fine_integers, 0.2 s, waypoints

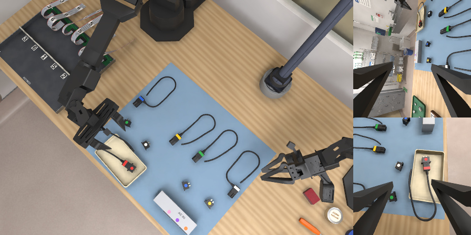R 519 -244 954, -8 47 -88, 99 13 -2, 66. L 314 145 1041, 80 -43 -41, -47 -2 -88, 66. Camera 521 10 1817, -20 -18 -96, -69 73 0
51912,-24412,95401,-18040,-20359,-4335,6569,31386,14507,104055,-14218,18397,-13688,6600

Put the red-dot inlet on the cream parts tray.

49379,-26792,99084,-18043,-20365,-4388,6578,31383,14495,104065,-14212,18548,-13552,6600
